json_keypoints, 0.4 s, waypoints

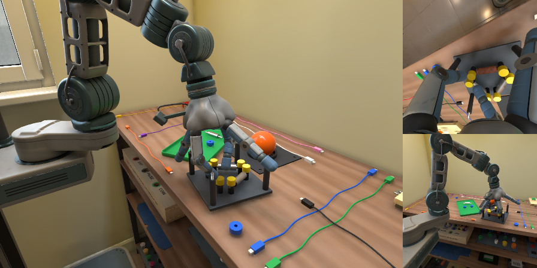R 373 -422 74, 7 -24 -97, 96 29 0, 25, tips 0 -22 157, 124 0 138, 0 22 157, -124 0 138. Base. Camera 95 -787 345, 50 78 -38, 83 -55 -3
{"arm": {"points": [364.3, -393.8, 190.7, 351.2, -428.5, 74.4, 394.4, -415.5, 74.4], "thumb": [0.0, -22.2, 157.3], "index": [124.3, 0.0, 137.9], "middle": [0.0, 22.0, 157.3], "ring": [-124.0, 0.0, 138.2]}, "base": [0.0, 0.0, 0.000]}

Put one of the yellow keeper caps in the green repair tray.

{"arm": {"points": [363.9, -393.7, 167.0, 350.7, -428.6, 50.7, 394.1, -415.6, 50.7], "thumb": [0.0, -22.4, 157.5], "index": [124.4, 0.0, 138.2], "middle": [0.0, 22.3, 157.3], "ring": [-124.3, 0.0, 138.6]}}
